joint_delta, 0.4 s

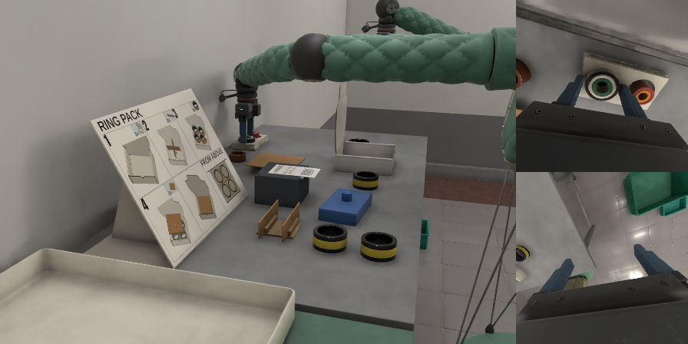R joints 46 75 -27 113 -92 113 -148, 626 -553 249, 0 0 -100, 0 -100 0, 110. L joints 90 12 -103 62 96 -78 58, 962 -32 36, 0 0 -100, 14 -99 0, 65. Torso joints 604. Base. Camera 200 1559 457, 39 -87 -29, -91 -41 1

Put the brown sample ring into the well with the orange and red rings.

R500499502500500502501500 L527523498538512489512500 T499 B500500500
